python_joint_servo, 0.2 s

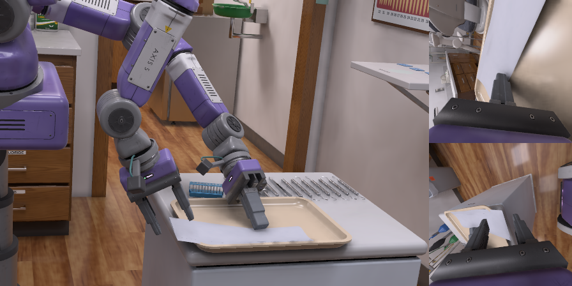R joints 9 56 -29 142 -25 -52 -84, 329 -265 844, 48 5 -87, -87 15 -47, 53. L joints 6 98 27 63 23 15 -22, 530 -188 800, 17 -78 -61, -13 59 -79, 0. Torso joints 324. Camera 39 -1381 1308, 29 92 -26, 96 -28 9
right.servo_j([0.159, 0.981, -0.507, 2.470, -0.431, -0.908, -1.474])
right.gripper.move(0.053)
left.servo_j([0.096, 1.706, 0.476, 1.093, 0.396, 0.264, -0.385])
left.gripper.move(0.000)
torso.move(0.324)

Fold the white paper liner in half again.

right.servo_j([0.086, 1.167, -0.457, 2.525, -0.215, -1.230, -1.600])
right.gripper.move(0.056)
left.servo_j([0.091, 1.708, 0.469, 1.090, 0.396, 0.264, -0.381])
